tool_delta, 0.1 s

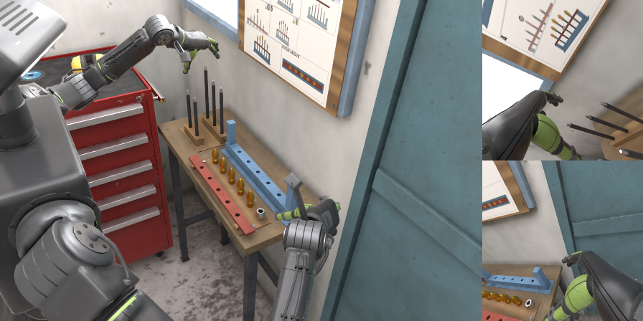R 150 634 639, -30 64 71, 92 0 40, 96, tips 15 -12 123, 24 105 124, 6 106 125, -10 40 66, -21 39 59. L -123 528 1205, 2 89 46, -82 28 -50, 96, tips 15 12 123, 24 -105 124, 6 -106 125, -10 -40 67, -22 -39 60. Base. Camera 818, 1 61 79, 100 -1 0

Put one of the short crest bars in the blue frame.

R501500500t500500500m500500500r500500501l500500500 L508521505486519493500t500500500i499500500r499500500l500500500 B500500500
